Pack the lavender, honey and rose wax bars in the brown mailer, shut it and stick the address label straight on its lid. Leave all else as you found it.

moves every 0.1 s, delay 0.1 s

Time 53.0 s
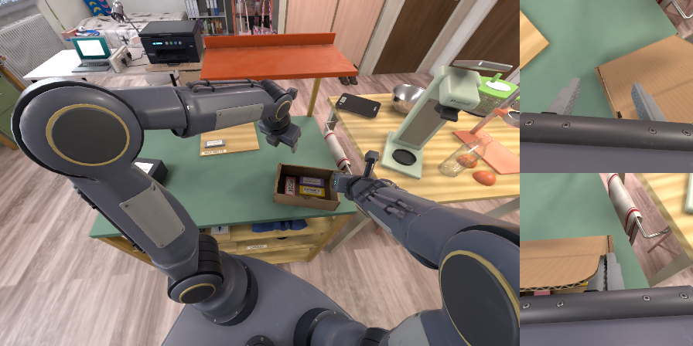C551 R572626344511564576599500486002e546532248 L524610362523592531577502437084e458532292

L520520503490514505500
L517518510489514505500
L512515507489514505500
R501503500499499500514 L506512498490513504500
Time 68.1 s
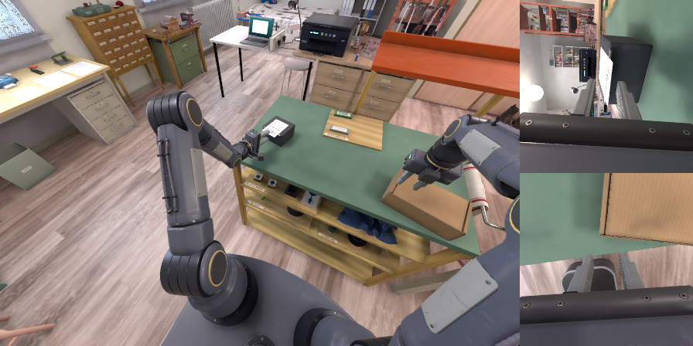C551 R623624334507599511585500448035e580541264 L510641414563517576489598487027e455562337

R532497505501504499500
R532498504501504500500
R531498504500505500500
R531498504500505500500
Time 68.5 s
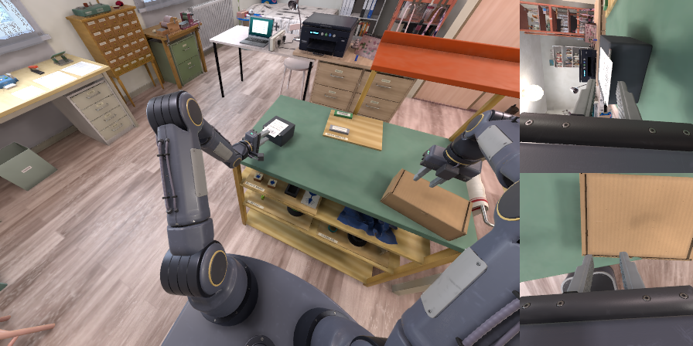C551 R637623336508599511582500442035e585546269 L510641414563517576489598487027e455562336

R531497504500505500500
R531497504501504500500
R530498505501504499500
R531498505500505499500
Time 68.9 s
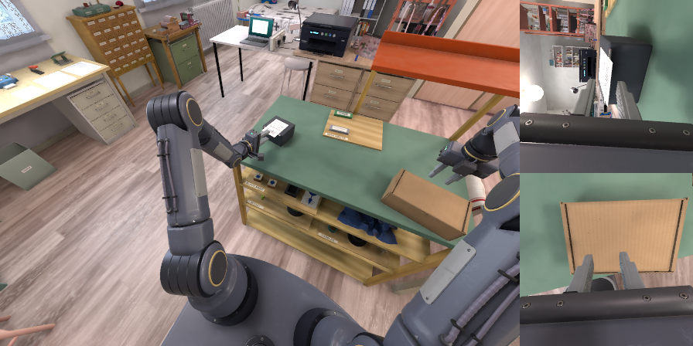C551 R650622339509599511578500437035e592553274 L510641414563517576489598487027e455562336

R529498504500504500500
R519498502
R507499500500501500500
hold
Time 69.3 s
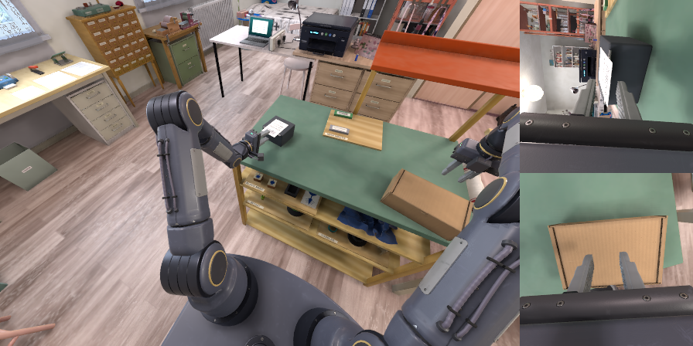C551 R658622340509599510575500434035e597560278 L510641414563518576489598487027e455562336

hold
R499499499
hold
R499499499
R499499499
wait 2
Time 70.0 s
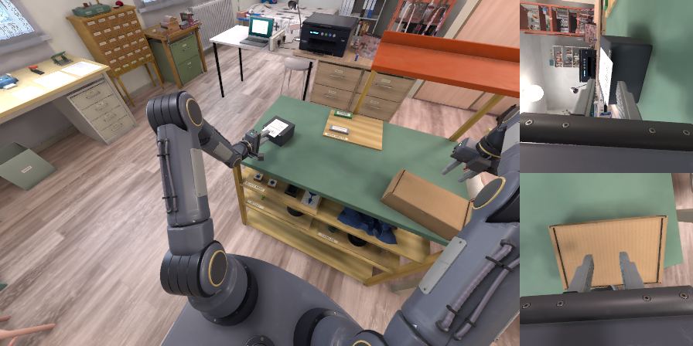C551 R658621340509599510575500434035e598560278 L510641414563517576489598487027e455562336

L503501506
L507502512
L509503513
L508502510
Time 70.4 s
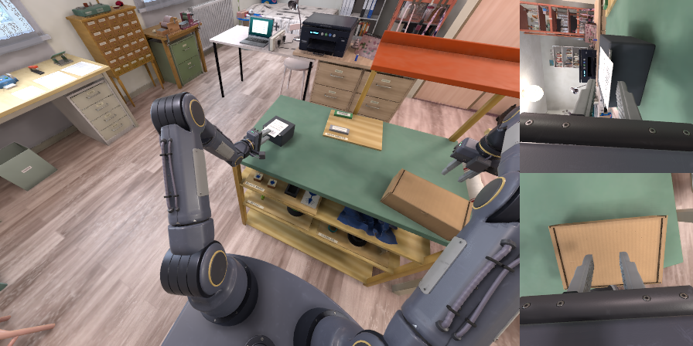C551 R658621340509599510575500434035e598560278 L512642418563517576489598487027e456563338

L504500505
hold
hold
L500499499500500500472
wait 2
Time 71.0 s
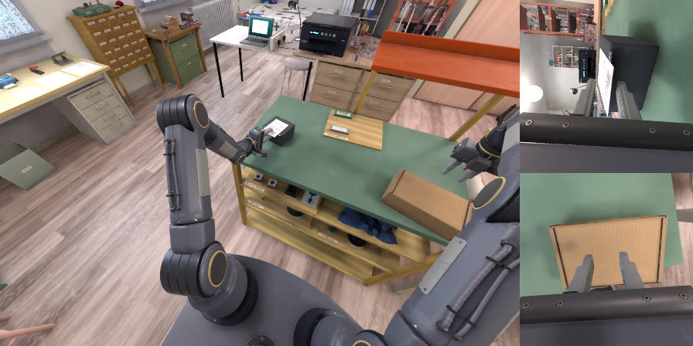C551 R658621340509599510575500434035e598560278 L514642420563518576489598487027e457565339

hold
L499500499
hold
L499500499
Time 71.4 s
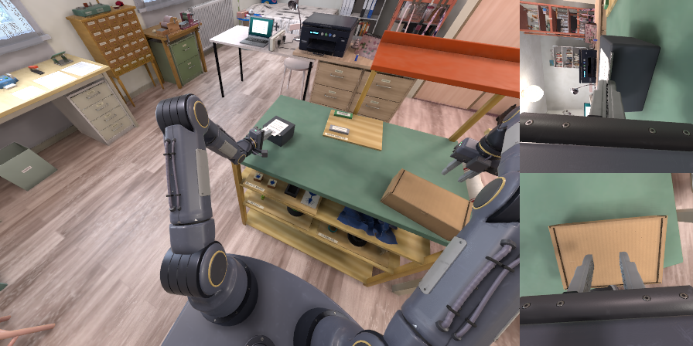C551 R658621340509599510575500434035e598560278 L514642420563517576489599487000e457565339

L499495499
L499488498
L498477497
L497472496
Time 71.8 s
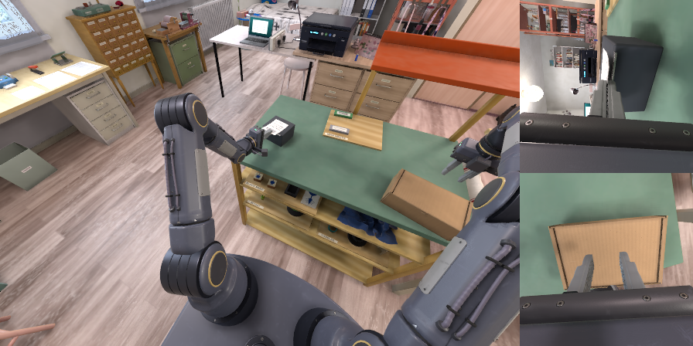C551 R658621340509599510575500434035e598560278 L514640420563517576489598487000e457563338

L498479497
L499492498
hold
hold
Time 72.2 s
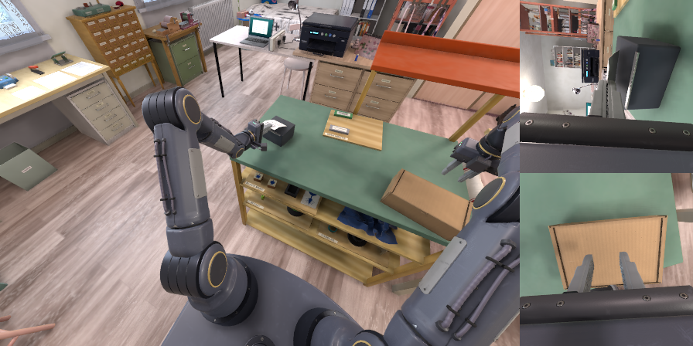C551 R658621340509599510575500434035e598560278 L513632419563518576489598487000e455558334

hold
hold
L503490497
L508481493
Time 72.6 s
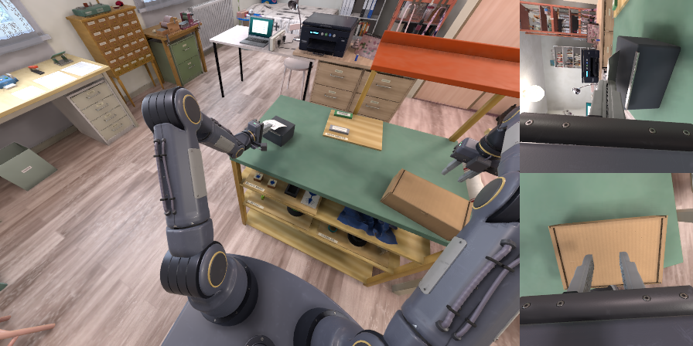C551 R658621340509599510575500434035e598560278 L513632419563518576489598487000e455557333

L520481484
L533489474
L542494468
L544497466
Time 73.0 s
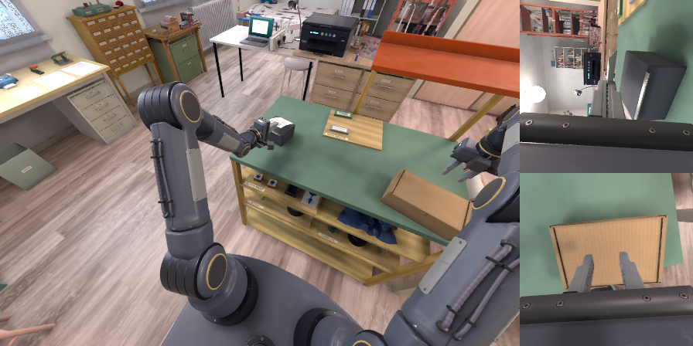C551 R658621340509599510575500434035e598560278 L521626413563517576489598487000e459553329

L544499466
R499499499 L546500465499501500500e526497496
L545500466e527498496
L545500465e531499494
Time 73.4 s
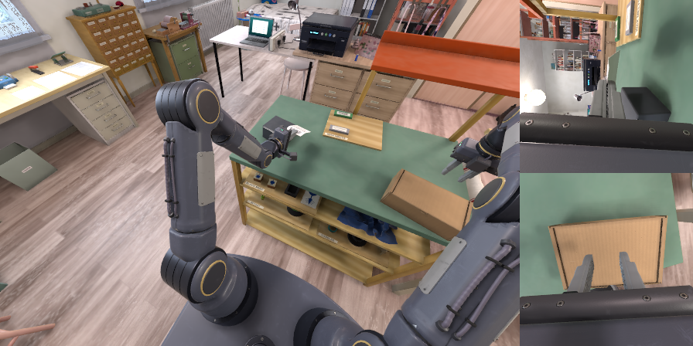C551 R658621340509599510575500434035e597560278 L540626399563518575488598486000e469550326

L546501464e535500493
L545500465500500501500e535500491
L545500465
L545500465
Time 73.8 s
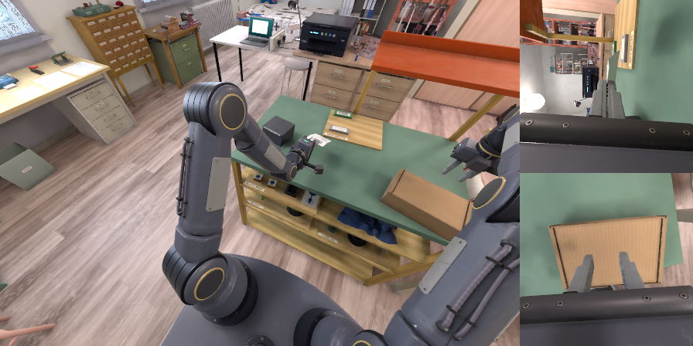C551 R658621340509599510575500434035e597560278 L560626384563519575488598486000e483550323

L545500466
L544500466500501500500
L545500465
L545500465e532509484
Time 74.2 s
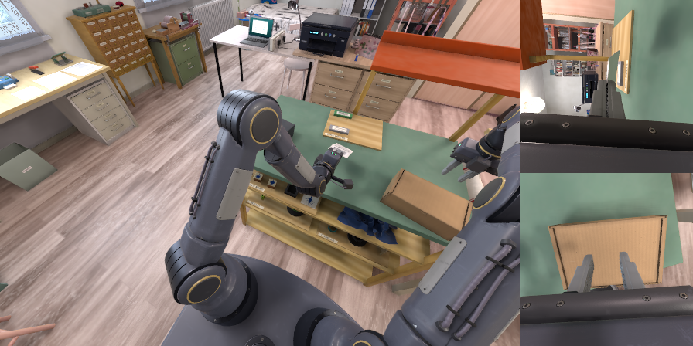C551 R658622340509599510575500434035e597560278 L582627368564519575487598486000e502551315

L544500466499500500500e530510484
L544500466e531510482
L545500465e532512480
L544500465500501500500e530514480
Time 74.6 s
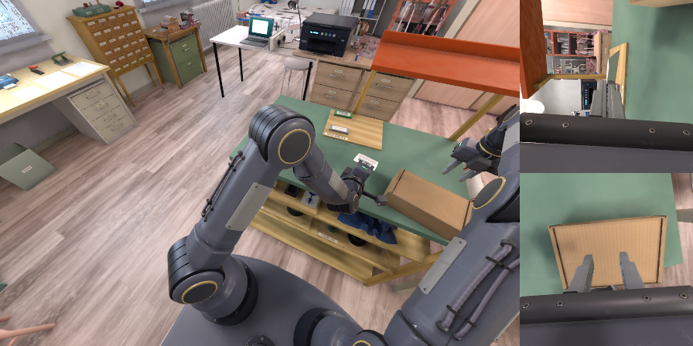C551 R658621340509599510575500434035e597560278 L601627354564520574487598485000e515556307

L544500465e529516480
L544500465e529518479
L544501466e528520479
L544500467e527522479
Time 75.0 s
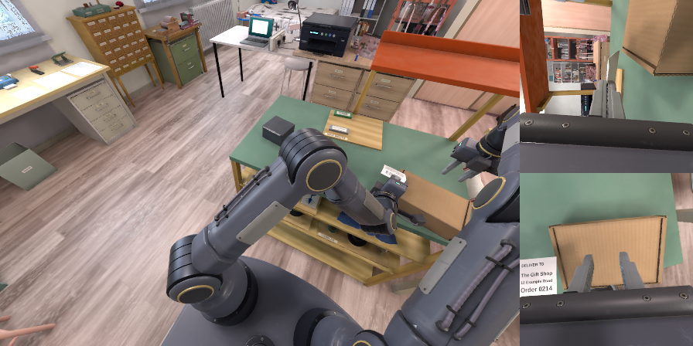C551 R658621340509599510575500434035e597560278 L618627341564520574487598485000e524561300

L541500470
L538502472499501500500
L533503479
L527504487
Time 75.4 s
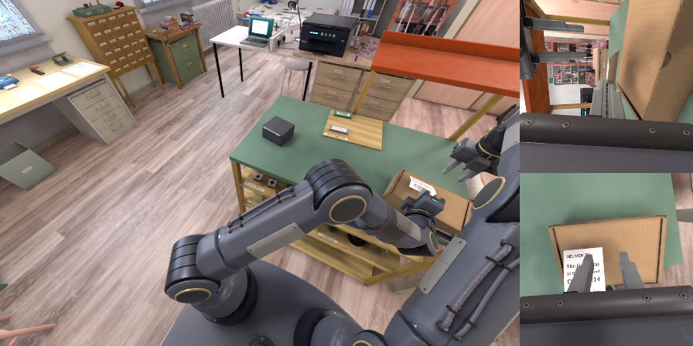C551 R657622340509599510575500434035e597560278 L638629327564521574486598484000e537573290

L519506496
L512507503
L505504504
hold
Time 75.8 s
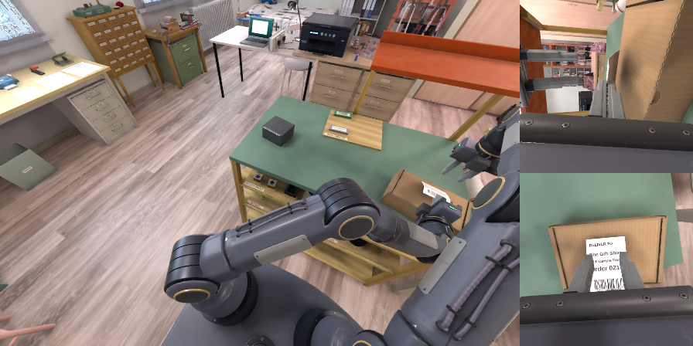C551 R657622340509599510575500434035e597560278 L646631326565521573486598484000e540579289

L498499500
hold
R499501500 L498500500
R501512502 L499506499
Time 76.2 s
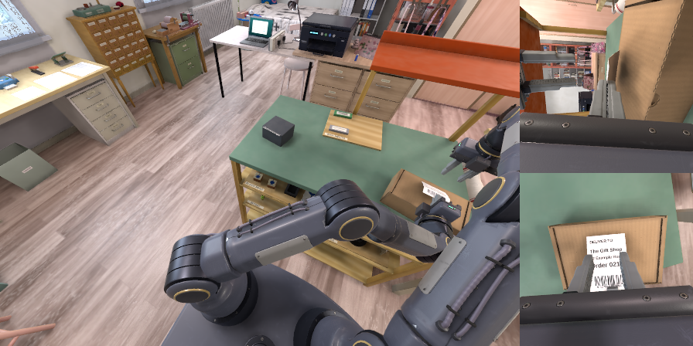C551 R657622340509599510575500434035e597560278 L646632327565521573487598484000e541580289

R503523503 L499512498
R504530504 L499514498
R505529505 L499513498
R504527504 L499511498
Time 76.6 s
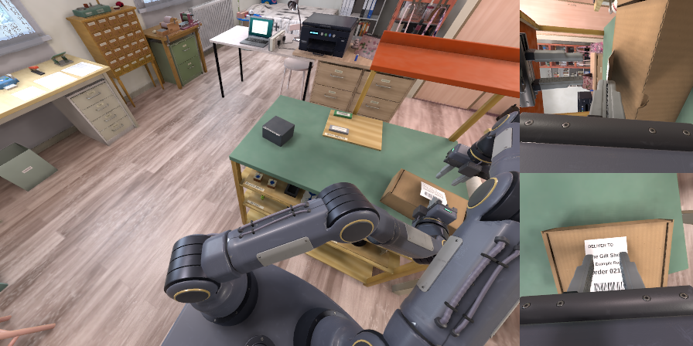C551 R659630342509599510575500434035e598563280 L646636326565521573486598484000e542583288

R503525503 L499510499
R501520502
R499515500 L498501500
R498511499
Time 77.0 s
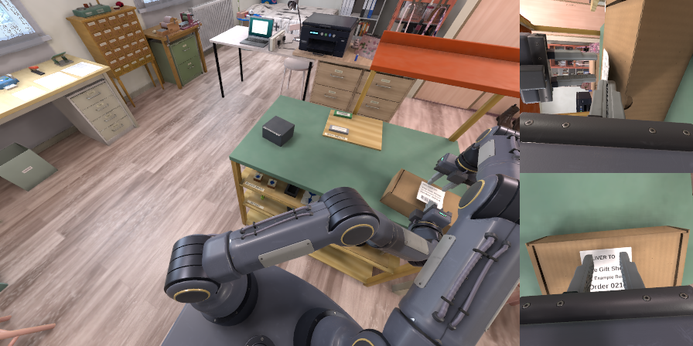C551 R661641343509599510575500434035e601568283 L647641326565521573486598484000e543585288

R499509499 L499499500500500500512
R499505499
hold
R499505499500500500500
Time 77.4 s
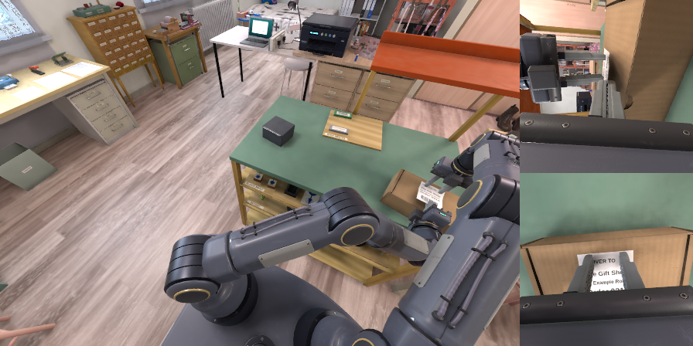C551 R661644344509599510575500434035e601569283 L647641326565521573486598484011e543586288

L498499499
L495498495
L490496490500500501500
L484493483496500504500
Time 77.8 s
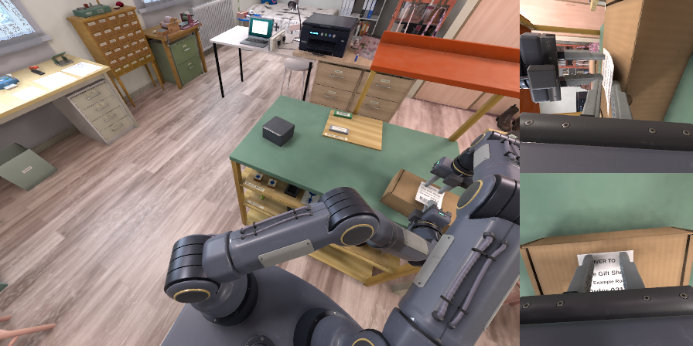C551 R661644344509599511575500434035e601568283 L646641325565521573486598484012e543583288

R499504499 L480493480492500507500
R499498499 L476492491491500508500
R497493497 L473492506492500507500
R487491486 L472490514493500506500
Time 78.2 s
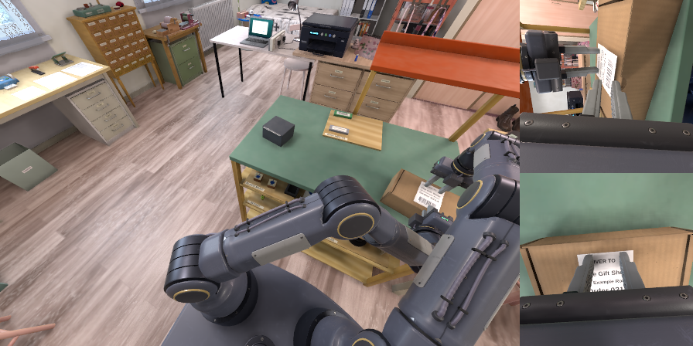C551 R661644343509599510575500434035e601568283 L637638320562535570477594474012e535571291

R477494475e481468485 L472490513493500506500
R481502479 L471489513493500506500
R492510492 L473490512493500506540
R499510500 L484491508496500504540
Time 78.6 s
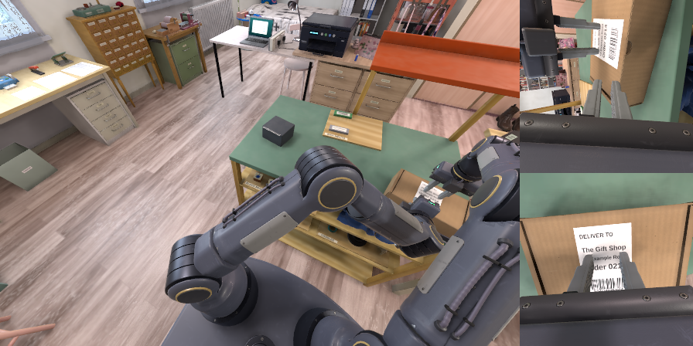C551 R655643336509599511575500434035e596559279 L625634326559547566469588465012e526561299

L494490503499500502540
R499498500 L499493500500500500540
R497492497 L499497500500499500540
R487490486 L499499500500499500537
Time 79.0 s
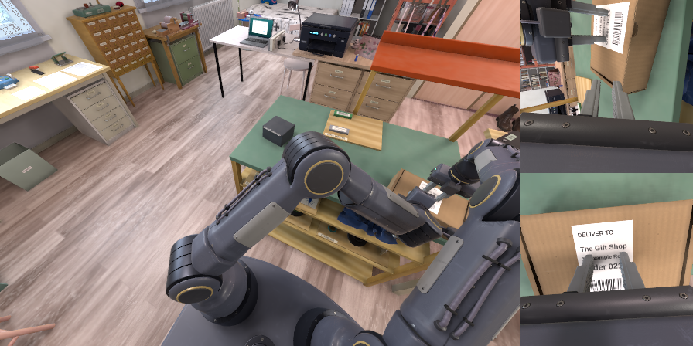C551 R655644336509599510575500434035e595559278 L623631327558550565467587463030e523559299

R477494475 L499498499500500500500
R481503480
R493510493
R499510500
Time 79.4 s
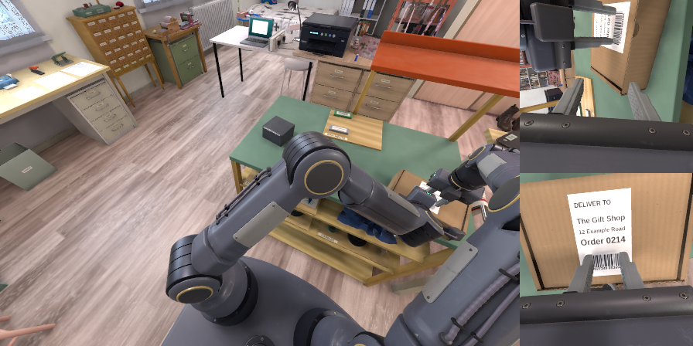C551 R648643329509599511575500434035e592552274 L623630327557550565467587463060e524559300

hold
R499495499
R499484500
R502468503
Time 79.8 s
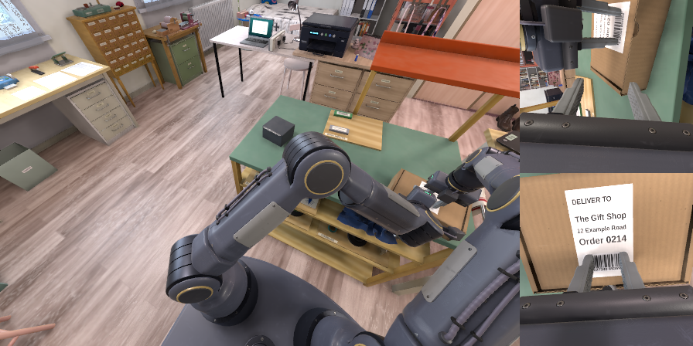C551 R648644329509599510575500434035e592552273 L623631327557550565467586462060e524559299

R504458506500500500535
R506453508 L498499499
R505455507
R502472504
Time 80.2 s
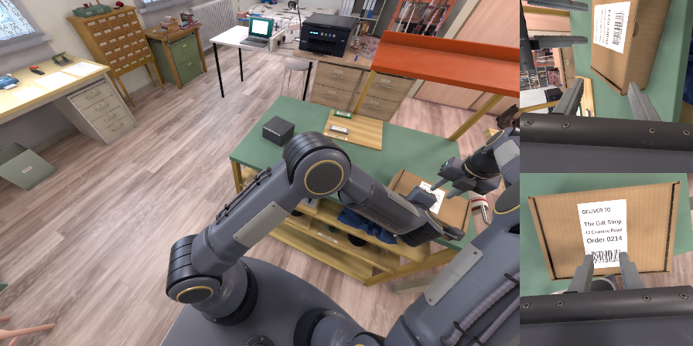C551 R650628331509599510575500434036e591550271 L623631327557550565467586462060e524559299

R500489501
hold
hold
hold
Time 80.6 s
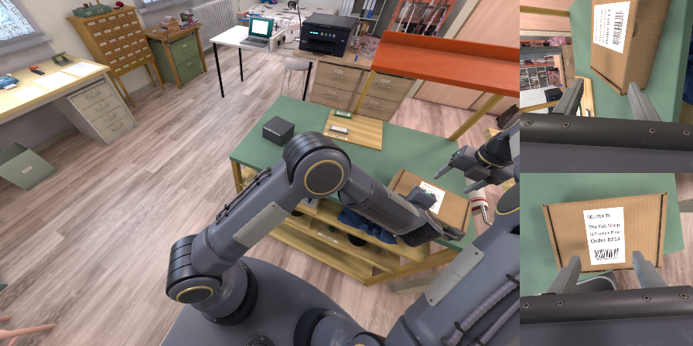C551 R651621332509599510575500434070e591550271 L623631327557550565467586462060e523559299

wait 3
R498500500 L498499500
L498499501
hold
L498499500
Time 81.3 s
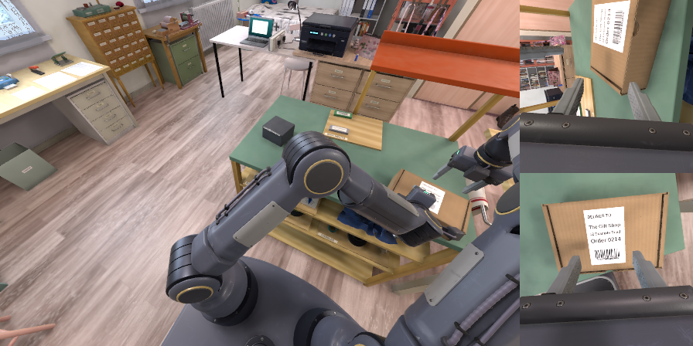C551 R651622333509599510575500434070e591550271 L622631327557550565467586462060e523559299

hold
hold
hold
hold
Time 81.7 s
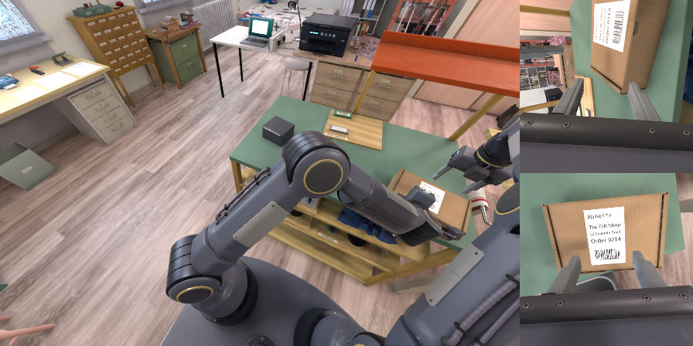C551 R651622333509599510575500434070e591550271 L622631327557550565467586462060e523559299

hold
hold
hold
hold
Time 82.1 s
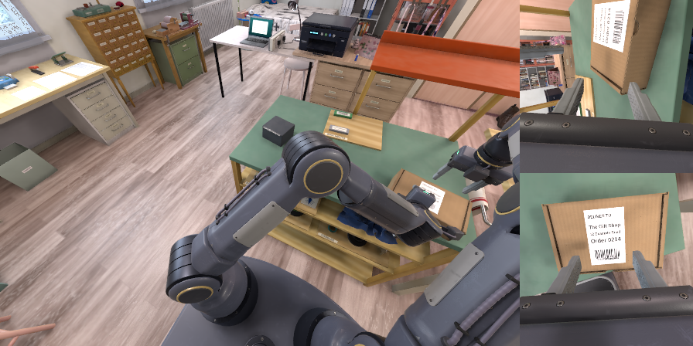C551 R651622333509599510575500434070e591550271 L622631327557550565467586462060e523559299

done
